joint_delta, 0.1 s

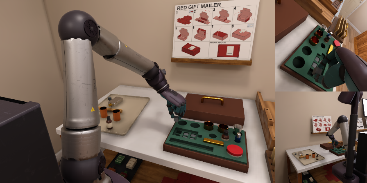R joints -15 18 -25 105 -34 57 99, 477 -153 105, 0 1 -100, 2 -100 -1, 7, tips 16 31 124, 16 61 126, 7 45 63, -10 43 56, -22 42 51. Torso joints 569. Base. Camera -203 -313 521, 82 42 -39, 42 -90 -7

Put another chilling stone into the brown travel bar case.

R514526491517500463520493t502513496i502488496m500500500r500500500l500500500 B500500500
